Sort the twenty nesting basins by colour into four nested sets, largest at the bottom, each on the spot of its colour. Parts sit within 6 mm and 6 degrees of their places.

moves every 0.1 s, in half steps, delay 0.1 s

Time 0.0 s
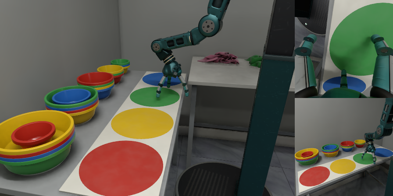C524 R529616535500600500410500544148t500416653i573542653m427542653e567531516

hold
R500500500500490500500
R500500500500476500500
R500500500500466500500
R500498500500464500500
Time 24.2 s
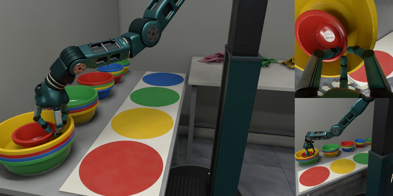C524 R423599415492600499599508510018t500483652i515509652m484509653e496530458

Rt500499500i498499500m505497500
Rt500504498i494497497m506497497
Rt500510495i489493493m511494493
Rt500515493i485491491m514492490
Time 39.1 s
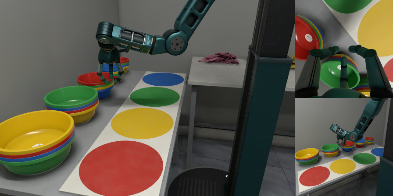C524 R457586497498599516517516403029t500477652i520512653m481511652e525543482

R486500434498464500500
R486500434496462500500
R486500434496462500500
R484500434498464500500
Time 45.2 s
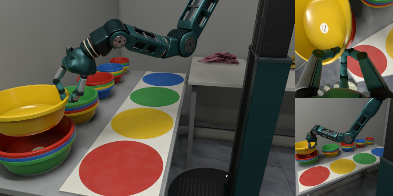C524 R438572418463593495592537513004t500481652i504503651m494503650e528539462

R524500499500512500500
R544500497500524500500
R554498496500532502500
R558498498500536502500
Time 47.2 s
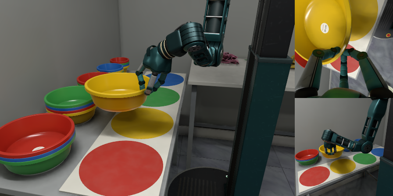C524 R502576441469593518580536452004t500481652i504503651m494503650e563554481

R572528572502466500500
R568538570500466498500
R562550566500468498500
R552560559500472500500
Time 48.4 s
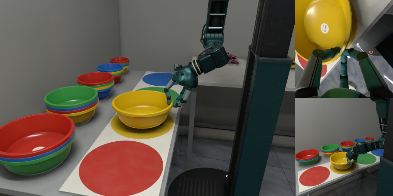C524 R525600465465594504593535487004t500481652i504503651m494503650e573547524

R500508498
R502518498
R502520500
R500518500t500524487i474485478m524486480
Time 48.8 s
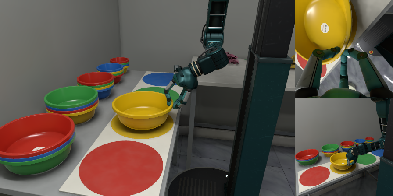C524 R525603464465594505593535487004t500481652i504503651m494503650e573547524

R500512500502500500500t500508496i490494494m509495494
Rt500499500i501500500m499500500
R500500502500500500500t500499500
Rt500499500i501501500m499500500
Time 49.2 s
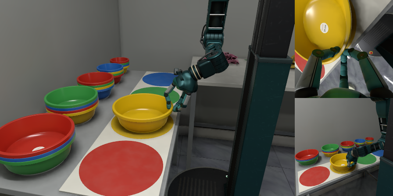C524 R525605464465594505593535487008t500479653i506503652m492504651e573548524

Rt500499499i501501499m499501499
Rt500495499i506503500m494503500
R500502500t500494499i512507500m491505501
Rt500496500i512507501m491505502
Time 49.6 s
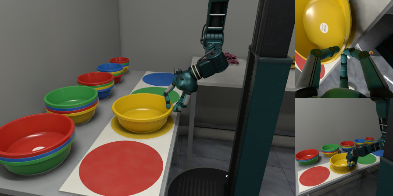C524 R525605465465594505593535487015t500475652i509505651m489506650e573547524

Rt500501500i508504501
Rt500503500m497502501
R500494500t500501500i501500500m499501500
R500474500t500502500i501501500m498501500
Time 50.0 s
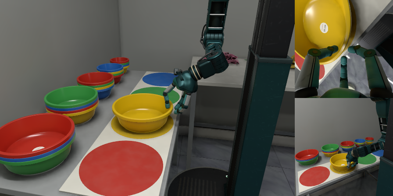C524 R525605464465594505593535487028t500475652i519511652m482510652e573547524

R494454498
R470446485500498498500
R443448470500496494500
R425460460500494492500
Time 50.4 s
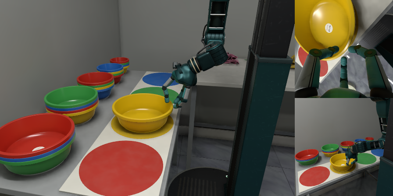C524 R520595462467594504593533488029t500476652i520511652m480511652e578549518

R413474454500492494500
R407484455500490494500
R407490455498488494500
R407494455498488494500
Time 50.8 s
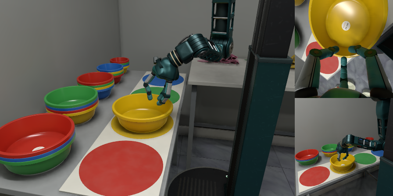C524 R501590453473596502596528494029t500477652i520511652m480511652e573554498

R409496455500488492500
R409498455500488492500
R409500453500488494500
R409500453500488494500
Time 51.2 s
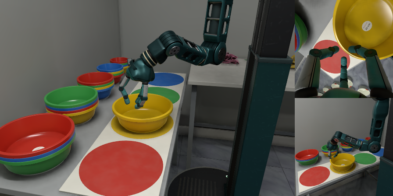C524 R481589443479598500598521502029t500477652i520511652m480511652e557553483

R409500453500488492500
R411502454500488492500
R411502454500488494500
R411504452500488494500
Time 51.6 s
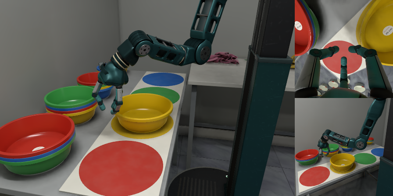C524 R461589432485599499598515512029t500477652i520511652m480511652e538547471

R415504454500490492500
R427506462500490494500
R441508468500492496500
R459510477500494498500
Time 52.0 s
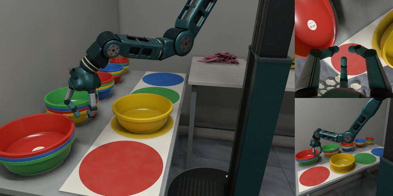C524 R443590423491600498598510520029t500477652i520511652m480511652e520535462

R476510485
R490508492500498500500
hold
hold
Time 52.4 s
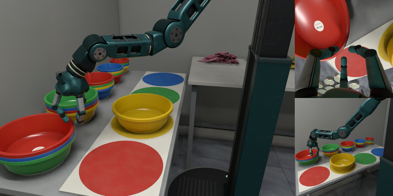C524 R438592421492600498597508522029t500477652i520511652m480511652e516530460

hold
hold
R502516500
R502530500t500502500i498499500m502499500
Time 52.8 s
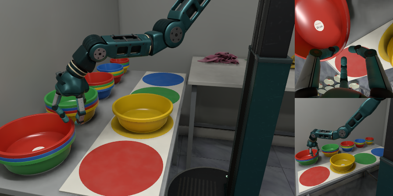C524 R438593421491600498597509522029t500477652i520511652m480511652e516531460

R500532500t500504500i497498500m504498500
R500526500
R500518500t500504500i496498500m504498500
R500510500t500499500i496498500m504498500
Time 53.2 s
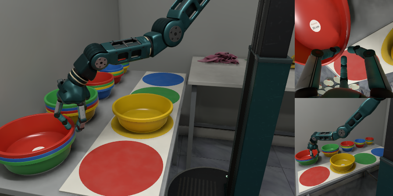C524 R438599421492600498597509522022t500480652i517510652m484509652e515530459

Rm504498500
Ri496498500m504498500
Ri496498500m504498500
Ri496498500m504498500
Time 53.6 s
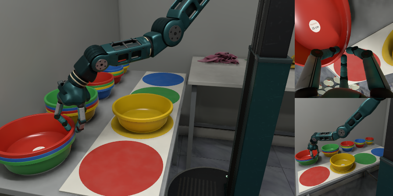C524 R438600421491600498597509522016t500478652i512507652m488507652e515529459

Ri496498500m504498500
Ri496498500m504497500
Ri496498500m505497500
R500498500i496498500m505497499
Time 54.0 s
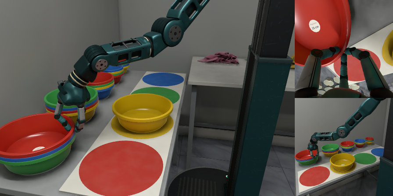C524 R438600421491600498597509522010t500478652i508505653m492505653e515529459

R500492500i496497500
R500486500t500504499i495497497m506497496
R500488500t500508497i491495493m511494493
Rt500512495i486492490m516491490
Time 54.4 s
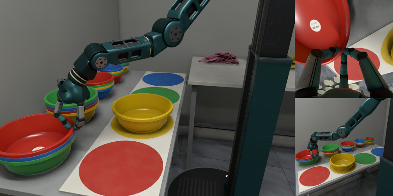C524 R438598421491600498597509522006t500480652i506504652m494504653e516530459

hold
hold
R500482500498500508500t500516492i479488484m523487482
R500462500496500516500t500525485i469482471m533481469
R504446502495500524500t500524485i468481469m534480467
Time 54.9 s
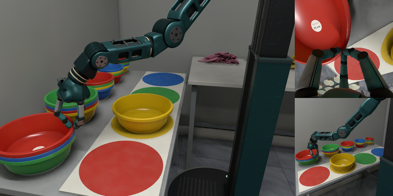C524 R438595420487599497597513522000t500490647i505503651m495503652e519534461

R504434502493500530500t500515490i467481469m534480467
R504438502493500528500t500489507i500500502m501499501
R502464500496500516500t500492507i499499502
R500490500t500494506
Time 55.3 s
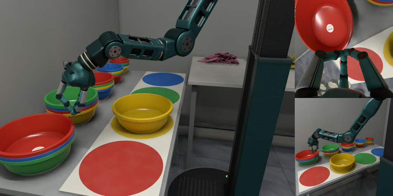C524 R438582421468594492592533521000t500490649i506504653m494503653e528541465

Rt500501502i497498499
Rt500504500i501501498m499501498
R498510500502500492500t500497500i507504498m493504498
R498526500503500482500t500490500i512507499m488507499
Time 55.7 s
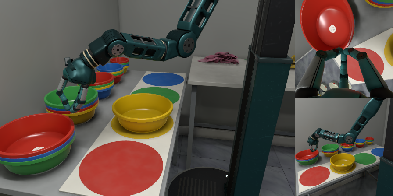C524 R438582421468595493592533521003t500488653i507504653m492504653e527540464

R496534500505498476500t500489500i512507500m488507500
R496538502505498474500
R496532504505498478500
R496524504504498484500
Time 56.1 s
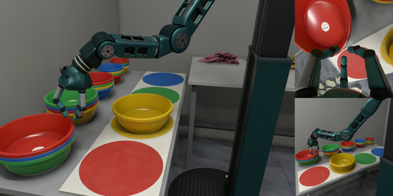C524 R438590421486599497596515523028t500477653i519511652m481511653e519533461

R498512502502498490500
hold
hold
hold
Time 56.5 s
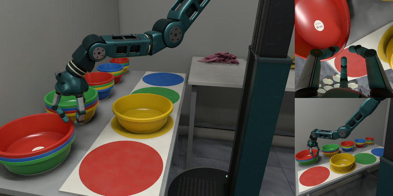C524 R438592421492600498597508524030t500477653i520512652m480512653e516531460

R500516500
R500528500t500503500i498499500m503498500
R500530502t500505500i496498500m505497500
R500528500t500505500i496498500
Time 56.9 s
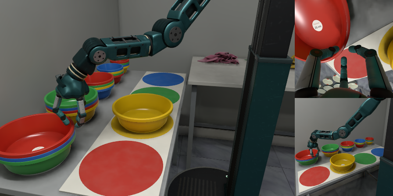C524 R438596421492600498597508524027t500478653i519511652m481511653e516530460

R500518500t500505500i496497500m505497500
R502508500t500500499i496497500m505497500
R502504500t500499500i496497500m505497500
Ri495497500m505497500
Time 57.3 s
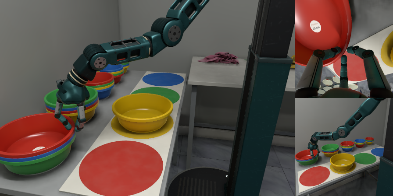C524 R438599421492600498597509524017t500481653i514508653m487508653e515530460

Ri495497500m505497500
Ri495497500m506497500
Ri495497500m506496499
Ri497498499
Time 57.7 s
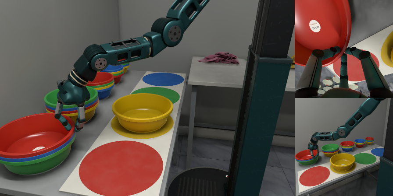C524 R438599421492600498597509524011t500479653i509505653m491505654e515530460

Rt500507498i495497497m507496496
Rt500511495i491495493m511494492
R498492500t500514494i488493492m514491490
R500486500
R500488502i490493493m513492491
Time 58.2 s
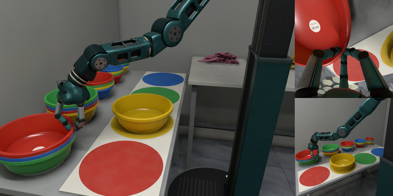C524 R438598421492600498597509524006t500481653i507504651m494504653e516530460

Rt500512494m513492491
Rm513492491
Ri488493492m512492491
R500496498500500502500t500516493i485491490m516490489
R500482500498500508500t500525486i475486479m526484478
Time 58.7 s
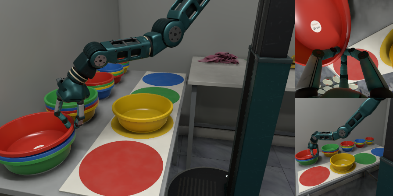C524 R438597422492600498597509524006t500481653i506504651m494504652e516531460

R502464500496500516500t500531481i469482471m533480469
R504446502495500524500i469482470m534480467
R504434502493500530500i469482471
R504434502493500528500
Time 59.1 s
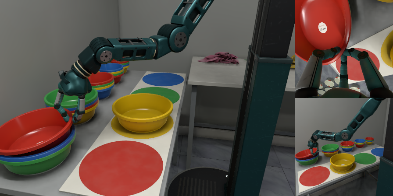C524 R438588422478597494594523524003t500481653i505503650m495503651e525539464

R502438500495500524500
R500456500496500514500
R500472500
R500486500
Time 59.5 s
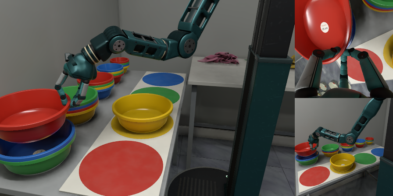C524 R438577422464593491590537522003t500481653i505503650m495503651e529541466

R500494500
R500498500500500502500
hold
hold
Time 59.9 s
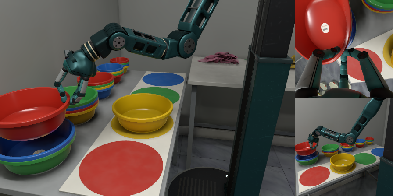C524 R438576422464593491590537523003t500481653i505503650m495503651e529541466

R524498495
R552498491
R578500486
R594498483
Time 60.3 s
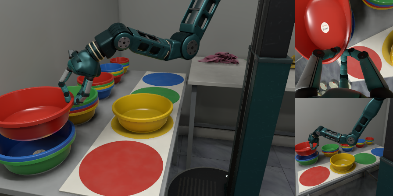C524 R445576420464593491590537523003t500481653i505503650m495503651e536545467

R602498481500500500500
R604500481
R604502481
R604502481
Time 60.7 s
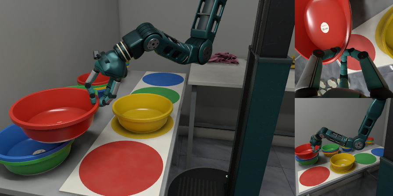C524 R468575416464593491590537523003t500481653i505503650m495503651e549550471

R604506481500500498500
R604512481
R602522481
R598534481502500498500
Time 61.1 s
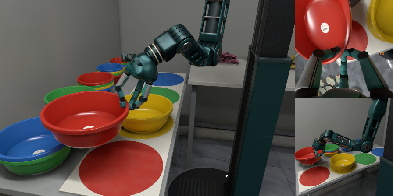C524 R490577412464593491590537522003t500481653i505503650m495503651e559553476

R584554484
R568568486
R544570493
R524566497
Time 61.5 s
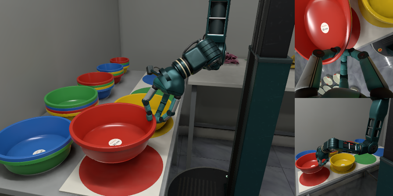C524 R507590408465593492590536523003t500481653i505503650m495503651e564554480

R510550500
R502534500
R500516500
hold
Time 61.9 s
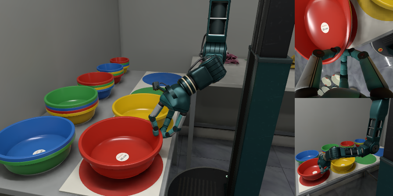C524 R509600408465593492591536523003t500481653i505503650m495503651e564554481

hold
hold
hold
R500508500
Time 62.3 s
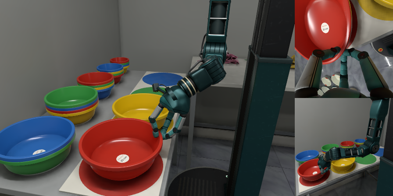C524 R509600408465593492591536523003t500481653i505503650m495503651e564554481

R498518500
R498520500
R500516500t500530481i470483472m533481468
R500510498t500523487i479488482m524486479
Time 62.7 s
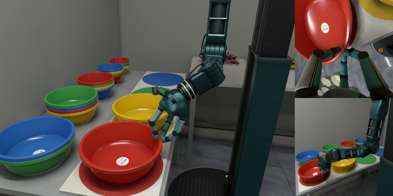C524 R509603408466594492591535523003t500481653i505503650m495503651e564554481

R500504500500500500500t500508495i498499496m504498494
Rt500498499i513507502m488507500
Rt500497500i514508503m487508502
Rt500497500i514508504m486508503
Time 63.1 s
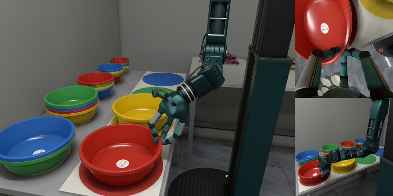C524 R509605408466594492591535523013t500480652i510506650m490506650e564554480

Ri507504502m493504502
Ri502501501
Rt500501500m501500500
Rt500501500
hold
R500496500t500499500i501500500m499500500
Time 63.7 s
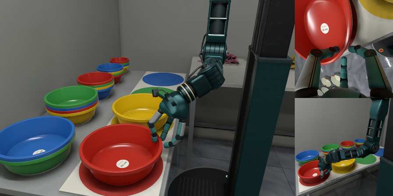C524 R509605408466594492591535523028t500478652i520511653m481511652e564554480

R500474500
R494452500500500498500
R468450505504500486500
R438460512507500474500
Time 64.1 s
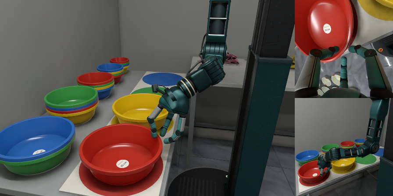C524 R509599408466594491591535523030t500477652i520512653m480512653e564554480

R422474514509500468500
R416484514507498468500
R410490519505498480500
R405492521502498492500
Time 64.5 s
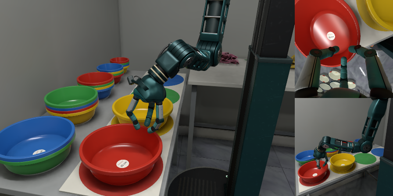C524 R491593412490599497596510525030t500477652i520512653m480512653e551550469

R401494521
R399496523500498502500
R399500523500496502500
R397502521
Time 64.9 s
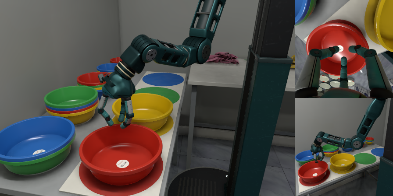C524 R469592417492600498596508527030t500477652i520512653m480512653e537545466

R399502521500498502500
R403504521500498502500
R414506518
R432506514498498502500
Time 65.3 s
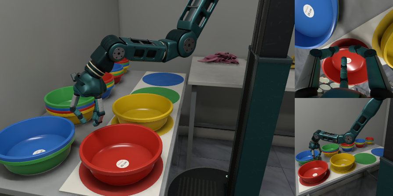C524 R447593421493600498596508528030t500477652i520512653m480512653e522536463

R454508509
R472510505
R486506502
hold
